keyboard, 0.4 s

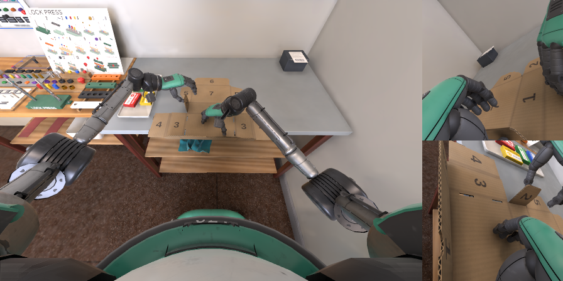R 13 488 379, 4 100 -1, -79 4 61, 96, tips 16 -8 123, 21 106 124, 5 105 124, -13 107 122, -28 104 102. L -102 437 519, 42 89 19, -80 46 -38, 48, tips 15 -14 124, 21 -77 125, 4 -78 126, -12 -78 122, -27 -80 109. Base. Head 0 52. Camera 1306, 0 84 54, 100 0 0

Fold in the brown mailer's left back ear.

R> f1 s1 thumb -1 -2 0 middle -1 0 1 L> d44 f19 s4 k1 e7 j10 x3 thumb 1 -1 1
